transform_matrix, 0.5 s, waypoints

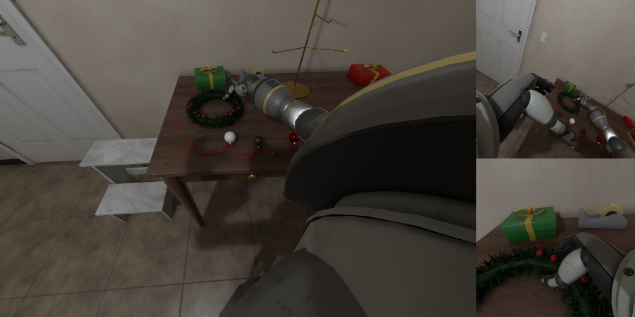R 800 -561 29, 63 33 -71, 47 -88 1, 43, tips 13 11 104, 17 66 105, 4 67 105, -10 67 102, -23 72 91. L 511 51 424, -14 -90 -41, -99 13 4, 81, tips 13 10 103, 18 -89 104, 3 -89 105, -11 -90 102, -24 -88 86. Head -49 52. Camera 281 -56 452, 40 -46 -79, -75 -66 0
right matrix: 0.621 0.471 0.626 0.800 0.336 -0.882 0.331 -0.561 0.708 0.005 -0.706 0.029; gripper: 0.043; thumb: 0.013 0.011 0.104; index: 0.017 0.066 0.105; middle: 0.004 0.067 0.105; ring: -0.010 0.067 0.102; little: -0.023 0.072 0.091
left matrix: -0.017 -0.990 -0.137 0.511 -0.410 0.132 -0.903 0.051 0.912 0.040 -0.408 0.424; gripper: 0.081; thumb: 0.013 0.010 0.103; index: 0.018 -0.089 0.104; middle: 0.003 -0.089 0.105; ring: -0.011 -0.090 0.102; little: -0.024 -0.088 0.086
head: -0.853 0.912

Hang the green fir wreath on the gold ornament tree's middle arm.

right matrix: 0.626 0.469 0.623 0.800 0.331 -0.883 0.333 -0.562 0.706 -0.002 -0.708 0.029; gripper: 0.023; thumb: 0.015 0.043 0.096; index: 0.018 0.050 0.102; middle: 0.003 0.058 0.103; ring: -0.010 0.061 0.102; little: -0.023 0.062 0.091
left matrix: -0.017 -0.990 -0.137 0.511 -0.409 0.132 -0.903 0.051 0.912 0.041 -0.408 0.424
